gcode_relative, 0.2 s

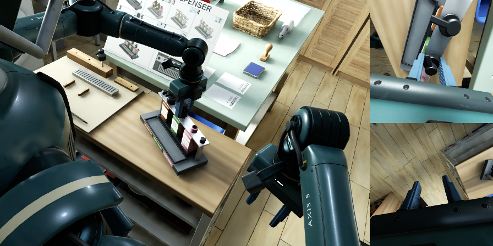R 359 -340 1075, 0 0 -100, 1 100 0, 46. L 535 49 930, -1 -2 -100, 100 -2 -1, 30. Base. Camera 5 -396 1536, 57 46 -69, 73 -66 16

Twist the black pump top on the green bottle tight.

T2 G91 G1 X0.4 Y0.2 Z-0.3 A0.5 B-0.5 C-25.2 S0.0
